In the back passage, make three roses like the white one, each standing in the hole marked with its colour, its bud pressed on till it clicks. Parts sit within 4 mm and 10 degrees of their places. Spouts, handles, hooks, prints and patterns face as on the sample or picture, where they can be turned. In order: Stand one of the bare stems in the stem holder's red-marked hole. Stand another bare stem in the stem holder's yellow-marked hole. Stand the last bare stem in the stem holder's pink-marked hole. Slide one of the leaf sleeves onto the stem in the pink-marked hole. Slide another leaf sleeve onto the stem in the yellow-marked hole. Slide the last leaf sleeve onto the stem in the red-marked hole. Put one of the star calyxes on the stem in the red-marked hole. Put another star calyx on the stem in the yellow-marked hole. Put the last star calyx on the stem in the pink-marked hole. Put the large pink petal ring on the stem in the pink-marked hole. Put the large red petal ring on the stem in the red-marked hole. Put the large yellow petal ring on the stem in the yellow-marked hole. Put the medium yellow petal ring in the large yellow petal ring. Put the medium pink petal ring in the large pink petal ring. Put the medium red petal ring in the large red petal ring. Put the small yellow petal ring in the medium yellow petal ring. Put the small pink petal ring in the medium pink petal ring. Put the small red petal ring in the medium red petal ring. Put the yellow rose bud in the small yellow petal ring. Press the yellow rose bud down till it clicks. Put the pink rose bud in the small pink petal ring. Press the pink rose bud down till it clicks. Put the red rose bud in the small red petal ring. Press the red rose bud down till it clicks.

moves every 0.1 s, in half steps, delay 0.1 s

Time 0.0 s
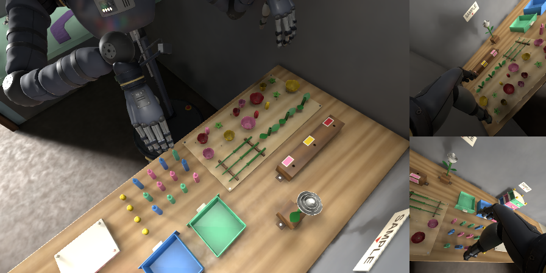C559 R459622333500600500542500409096t515488623i521606624m504606625r487607622l472604602e370597354 L545618419500600500458500591096t515512623i521394624m504394625r487393622l472396602e520630488

hold
R500494500 L500494500
R500480500e500482500 L500480500e500482500
R500464500e500464500 L500464500e498464501
R498452501e500452500 L498452501e500454500
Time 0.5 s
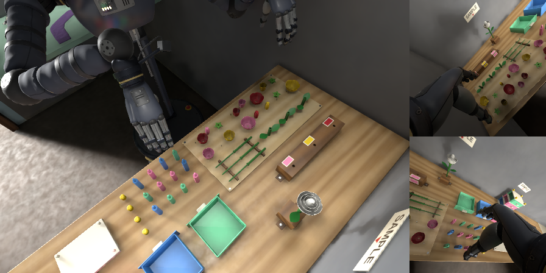C559 R459618332500600500542500409096t515488623i521606624m504606625r487607622l472604602e371593354 L545613419500600500458500591096t515512623i521394624m504394625r487393622l472396602e521626488

R499448503e502452499 L498448501e505452498
R498452501e502456499 L500452500e504454498
R500458500e500458500 L500456500e500458500
R500466500e498460501 L500464500e496462502
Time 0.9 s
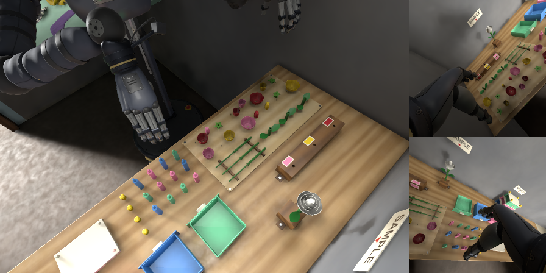C559 R459607333500600500542500409096t515488623i521606624m504606625r487607622l472604602e371583354 L545603419500600500458500591096t515512623i521394624m504394625r487393622l472396602e521616488

R500478500e498472501 L500478500e494472505
hold
hold
L500500500
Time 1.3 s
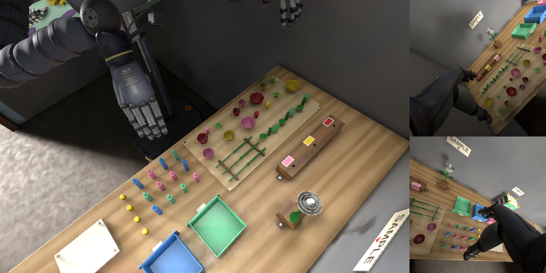C559 R459605333500600500542500409096t515488623i521606624m504606625r487607622l472604602e370580354 L545600419500600500458500591096t515512623i521394624m504394625r487393622l472396602e520613489

hold
hold
B500500496
B500500485
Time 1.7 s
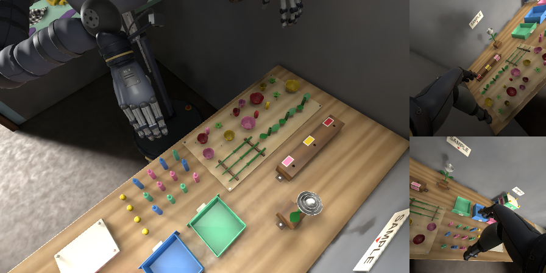C559 R458605332500600500541500409096t515488623i521606624m504606625r487607622l472604602e370580354 L545600418500600500458500591096t515512623i521394624m504394625r487393622l472396602e521613488

B500500468
R497500497 L496500495 B500500452
R494500496 L495498494 B500500440
B500500434
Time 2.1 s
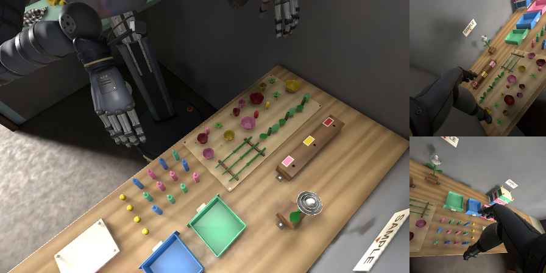C559 R444605327500600500532500405096t515488623i521606624m504606625r487607622l472604602e361579357 L538600404500600500468500595096t515512623i521394624m504394625r487393622l472396602e521613478

R496498500 L497498499 B500500431
B500500433
B500500439
R501500502 B500500449
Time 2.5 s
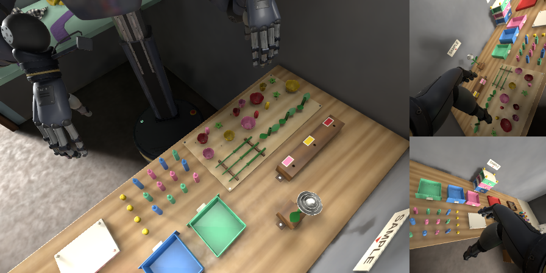C559 R413604322500600500512500401096t515488623i521606624m504606625r487607622l472604602e338579368 L521600377500600500488500599096t515512623i521394624m504394625r487393622l472396602e520613454

L501500502 B500500463
R503500501 B500500479
L503500503 B503500494
R507498501 L506500504 B511500500
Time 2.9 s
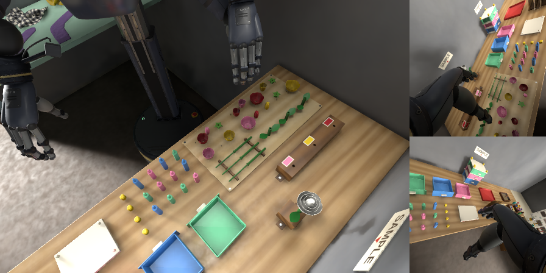C559 R398605321500600500502500400096t515488623i521606624m504606625r487607622l472604602e326579376 L511600366500600500498500600096t515512623i521394624m504394625r487393622l472396602e517613439

B525500502
B538500501
B549500501
B556500500
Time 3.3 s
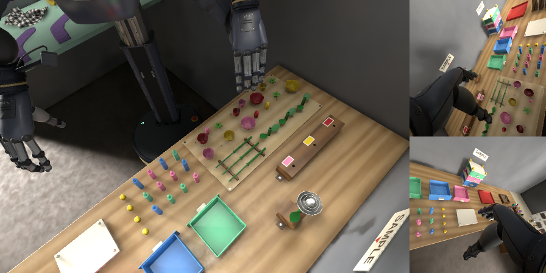C559 R400604307500600500503500400096t515488623i521606624m504606625r487607622l472604602e327579361 L513600352500600500497500600096t515512623i521394624m504394625r487393622l472396602e518613425

B561500500
R501500502 B561500500
B557500500
B551500500
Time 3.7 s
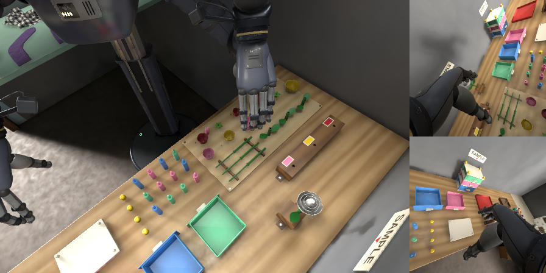C559 R401605280500600500503500400096t515488623i521606624m504606625r487607622l472604602e328579335 L514600325500600500497500600096t515512623i521394624m504394625r487393622l472396602e519613399

B542500500
B530500500
B516500500
B505500504
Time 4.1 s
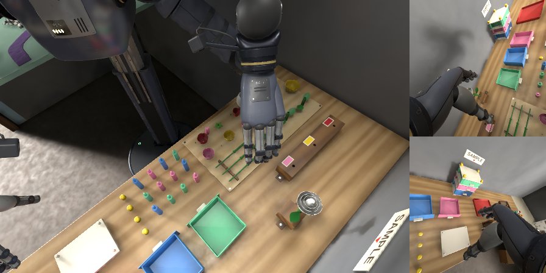C559 R401605265500600501503501400096t515488623i521606624m504606625r487607622l472604602e328579321 L514600311500600501497499600096t515512623i521394624m504394625r487393622l472396602e519613386

B499500514
B499500528
R504498500 L503500503 B500500542
R506502495 B500500554
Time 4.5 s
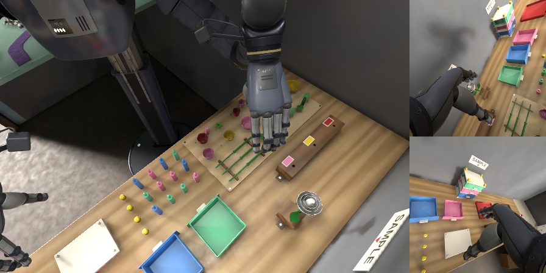C559 R412604267500600500510500401096t515488623i521606624m504606625r487607622l472604602e335579316 L521600321500600500490500599096t515512623i521394624m504394625r487393622l472396602e521613395

B500500564
L502500504 B500500570
R501496506 B500500574
B500500574
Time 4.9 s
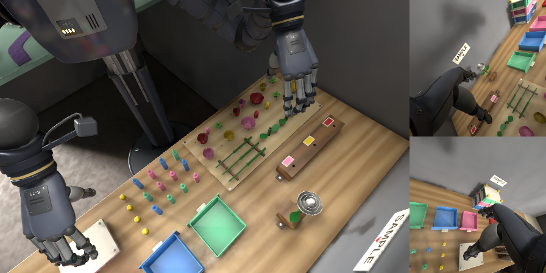C559 R443605272500600500530500405096t515488623i521606624m504606625r487607622l472604602e358579304 L539600347500600500470500595096t515512623i521394624m504394625r487393622l472396602e523613419

B500500571
B500500565
B500500557
B500500546
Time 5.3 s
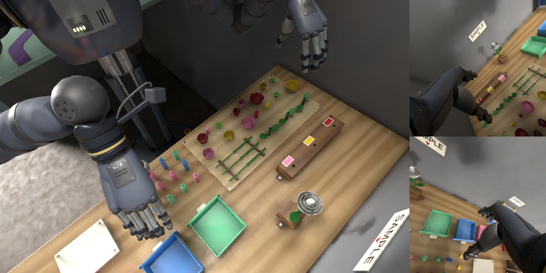C559 R471605283500600500548500412096t515488623i521606624m504606625r487607622l472604602e381579298 L550600375500600500452500587096t515512623i521394624m504394625r487393622l472396602e520613443

B500500533
R497500497 L497498497 B500500518
hold
R494502496 L498500495
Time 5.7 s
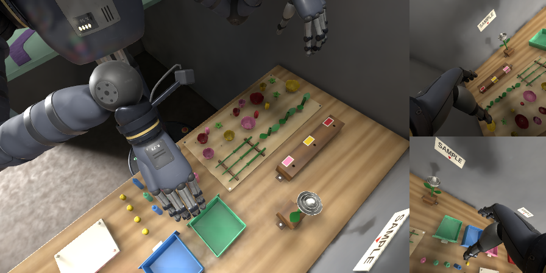C559 R480604288500600500554500416096t515488623i521606624m504606625r487607622l472604602e389579296 L552600385500600500446500584096t515512623i521394624m504394625r487393622l472396602e518613451

hold
hold
R501498502
hold
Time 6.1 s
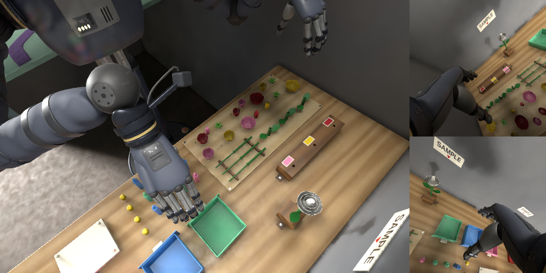C559 R479605287500600500554500416096t515488623i521606624m504606625r487607622l472604602e388579296 L552600384500600500446500584096t515512623i521394624m504394625r487393622l472396602e519613450

hold
hold
hold
Li499500500m500505500r500501500
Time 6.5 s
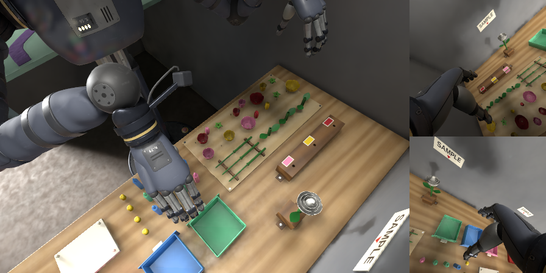C559 R479605287500600500554500416096t515488623i521606624m504606625r487607622l472604602e388579296 L552600384500600500446500584096t515512623i521394624m504394625r487393622l472396602e519613450

Li497500500m500529496r500518501l500505503
Li495500500m501554477r501547490l503533506
Li495500500m502553460r502563461l507560489
Lm502532455r502545449l507558460
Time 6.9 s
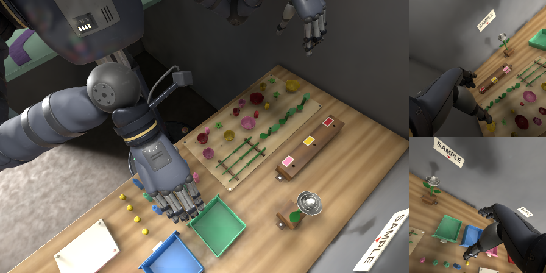C559 R479605287500600500554500416096t515488623i521606624m504606625r487607622l472604602e388579296 L552600384500600500446500584077t515512623i517395624m505445604r488441611l476430608e519613450

Lr501519456l502531454
Lm500501489r501503480l501507471
Lm500501496r501501494l500499489
Lr500500498l501499496
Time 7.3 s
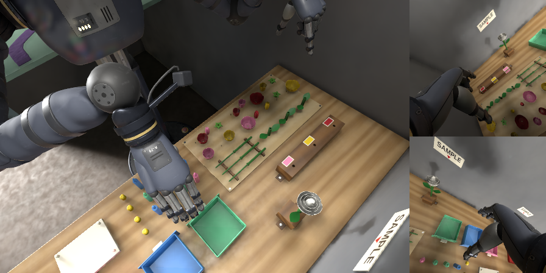C559 R479604287500600500554500416096t515488623i521606624m504606625r487607622l472604602e388579296 L552600384500600500446500584072t515512623i515395624m506456576r490460568l478462563e519613450

hold
Ll501500498
hold
Ll500500499
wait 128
R483506501 L493510494501500497500t500495502i500511502e499496516
R462512499 L484526485502498495500t500488502i500517502e498490534
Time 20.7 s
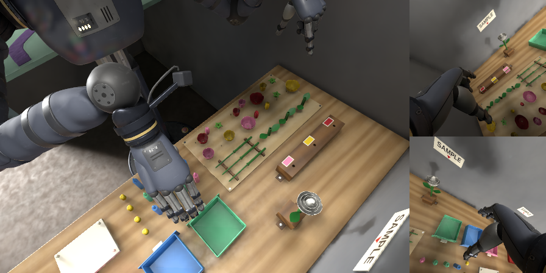C559 R479605287500600500554500416096t515488623i521606624m504606625r487607622l472604602e388579296 L552600384500600500446500584072t515512623i515395624m506457574r490460566l478461559e519613450

R439518497 L473544475506496493500t500489501i500516501e497486546
R422522498 L463560466508496490500t500488500i500511500e490496531
R411528498 L455574459509496487500t500491500i500511500e482514508
R411530498 L451582454510496484500t500489500i500512500e479528492
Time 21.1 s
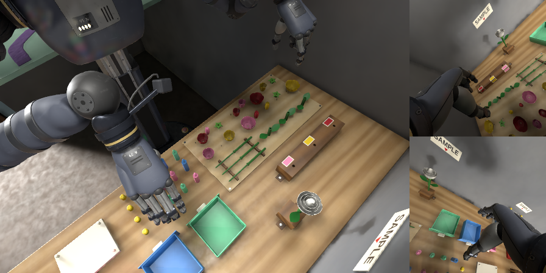C559 R465609287500600500554500416096t515488623i521606624m504606625r487607622l472604602e372584294 L546611379507600506444499583048t515498625i515414625m506457574r490460566l478461559e516612457

R413530498 L450584452510494484500t500489500i500511500
R414528499 L453584453510494484500t500490500i500512500
R412528500 L453582453509496485500t500490500i500512500
R412528500 L451584454509496485500t500491500i500506500
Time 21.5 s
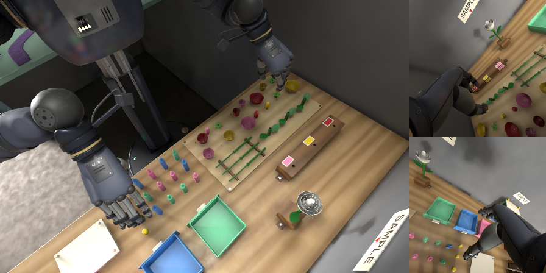C559 R448615286500600500554500416096t515488623i521606624m504606625r487607622l472604602e357585295 L538627370516598513441499581030t515487625i515426626m506457574r490460566l478461559e513617454

R411528498 L451584454510494484500t500490500i500505500e453546453
R413528498 L453584453510494484500t500489500e446546450
R413528498 L453584453510494484500t500494499i501510498m500500499r500500499
R413528498 L453584455510494484500t500497500i500501500m500499500
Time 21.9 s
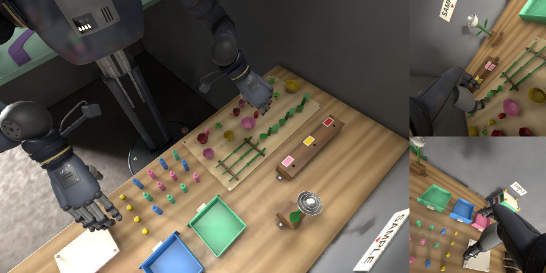C559 R427621286500600500554500416096t515488623i521606624m504606625r487607622l472604602e330583302 L527648359527594523437499578013t515474625i515435626m506457574r490460566l478461559e501628442

R412528500 L453582455509496487500t500498500
R412528500 L453578455508496488500m500500501
R414528499 L458564462505498491500
R420526499 L466548469503500497500
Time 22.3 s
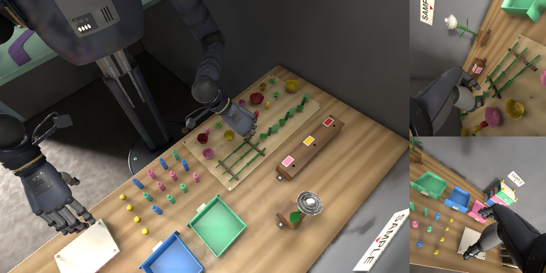C559 R408628285500600500554500416096t515488623i521606624m504606625r487607622l472604602e311574312 L517665349535589531434500576010t515471625i515436626m506456574r490460566l478461559e492633432

R438520499 L479530479501500497500
R458514499 L488516488
R480506500 L496508495
hold
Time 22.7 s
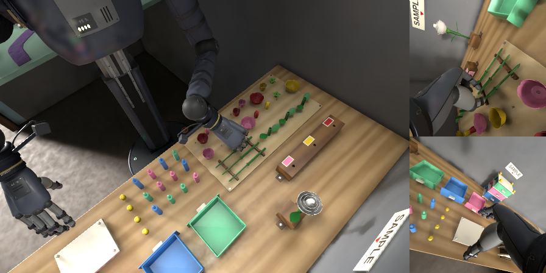C559 R396631285500600500554500416096t515488623i521606624m504606625r487607622l472604602e304568318 L513670345537588531434500575010t515471625i515436626m506456575r490460566l478461559e489634428

hold
hold
hold
L498510501
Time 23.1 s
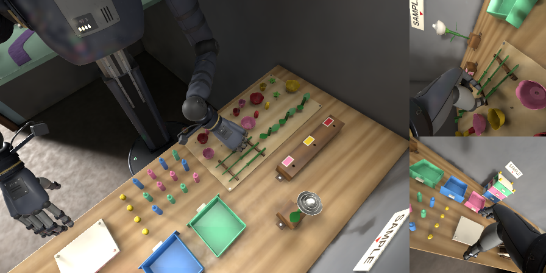C559 R396632285500600500554500416096t515488623i521606624m504606625r487607622l472604602e304567318 L513671345537588531434500576010t515471625i515436626m506456575r490460566l478461559e489634428

L498524501501500502500
L498534501
L500538500
L500532500
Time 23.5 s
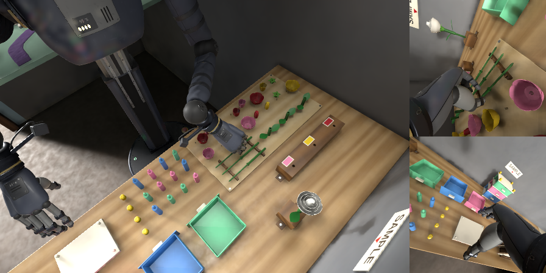C559 R396632285500600500554500416096t515488623i521606624m504606625r487607622l472604602e304567318 L512677345536588532434500575010t515471625i515436626m506456575r490460566l478461559e488635429

R500500500 L500522500
L500512500
hold
hold
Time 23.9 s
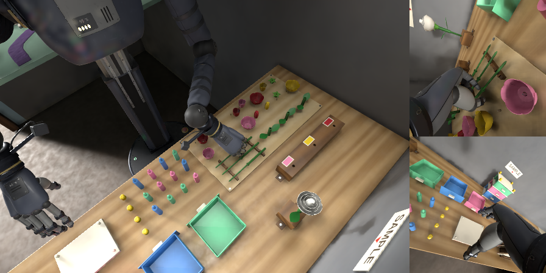C559 R396632285500600500554500416096t515488623i521606624m504606625r487607622l472604602e304567318 L512680345536588532434500576010t515471625i515436626m506456575r490460566l478461559e487635429

hold
Lt499494500i500506500
hold
Lt500494500i501507500
Lt500494500i501507500
Lt500495500i501507500
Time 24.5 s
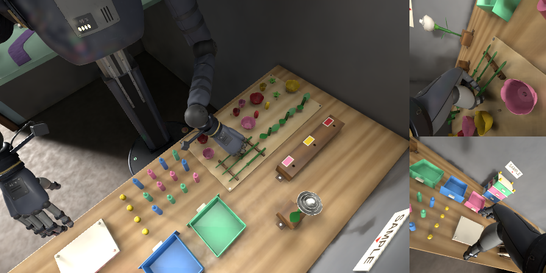C559 R396632285500600500554500416096t515488623i521606624m504606625r487607622l472604602e304567318 L512680345536588532434500576001t515465625i516441626m506456575r490460566l478461559e487635429

Lt500494499
Lt501496498i501506498m500500499
Lt501494497i501508497m500500497r500500497l501500498
hold
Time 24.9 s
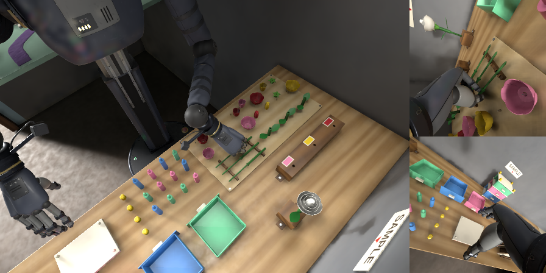C559 R396632285500600500554500416096t515488623i521606624m504606625r487607622l472604602e304567318 L512680345536588532434500576000t515463625i516445627m506456574r490460566l478461559e487635429

Lt501493498m500500497l501500497
L500492500i501506498m500500497r500500497
L500476500m500500497l500500498e511496500
L507458501495498502500
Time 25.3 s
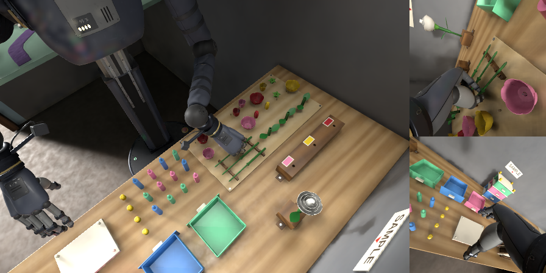C559 R396632285500600500554500416096t515488623i521606624m504606625r487607622l472604602e304567318 L512679345536588531434500576000t515464624i516445626m506456570r490460562l479461556e488635429

L522446505486492504500m500500497r500499498l500499498
L535446510479488507500
L545452512474486510500
L552458514472484511500
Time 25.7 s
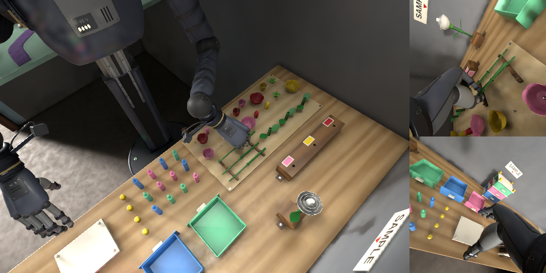C559 R396632285500600500554500416096t515488623i521606624m504606625r487607622l472604602e304567318 L518668346531592523430506571000t515463624i516445626m506456567r490459560l478460554e491634434

L555462515470482511500
L558468516470484511500
L560472517469484510500e517488538
L562474516469484510500
